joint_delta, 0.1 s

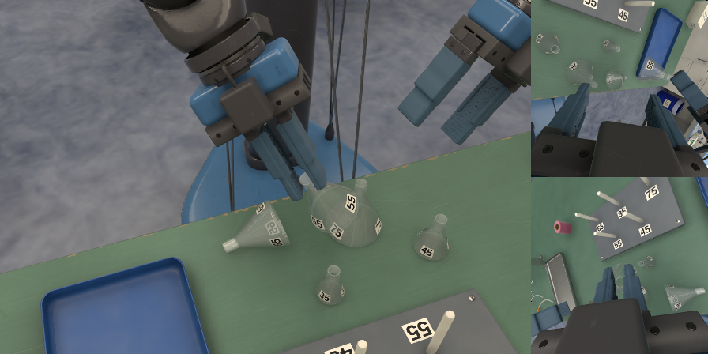R joints 2 13 90 28 -75 6, 620 -133 1032, 46 44 -77, -2 -87 -50, 14. L joints -8 16 88 35 -86 26, 570 18 1037, 19 -60 -78, 18 -76 63, 75. Torso joints 845. Camera 958 -234 1439, -64 12 -76, 18 98 0

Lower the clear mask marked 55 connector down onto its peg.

R524509459590518494495 L522497467568559475500
